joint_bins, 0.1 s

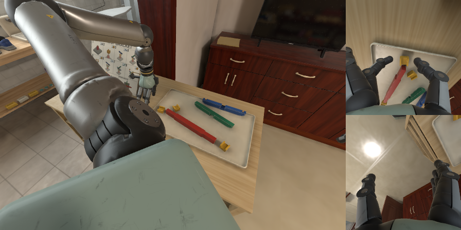R joints 132 -3 -127 69 -71 52 66, 590 -12 294, 0 0 -100, 0 100 0, 126, tips 0 -75 145, 23 74 147, 0 74 147, -23 74 147. L joints 44 122 -66 111 -66 15 -49, 221 643 106, 0 0 -100, 72 69 0, 46, tips 0 33 144, 23 -103 129, 0 -31 146, -23 -102 130. Torso joints 675. Base. Head 65 48. Camera 87 74 599, 28 60 -75, 91 -42 0

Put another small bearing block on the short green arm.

128 128 128 128 128 128 128 255 128 128 128 128 128 128 128 128 128 128 128 128 127 122 129 129 128 124 134 94 128 128 128 128 128 128 128 128 128 128 128 128 128 128 128 128 128 128
